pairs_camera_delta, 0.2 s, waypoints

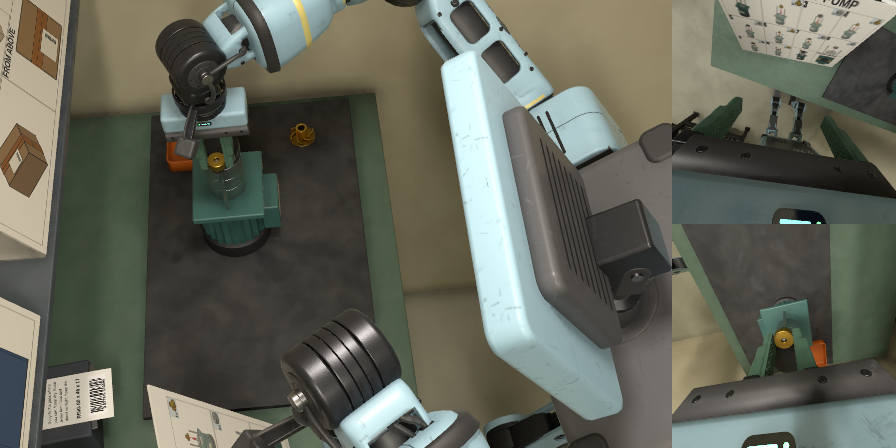R -170 -93 1344, 4 54 84, -100 10 -1, 25. L 12 223 901, 4 54 84, -22 -82 54, 110. Base. Camera 1337, -4 -54 -84

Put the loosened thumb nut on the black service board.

R: position x=+0 y=+0 z=+0 rotation rx=-1.5 ry=-15.2 rz=-24.1 grip=-9 | L: position x=+0 y=+0 z=+0 | base forward=+0 left=+0 turn_left=+0.0
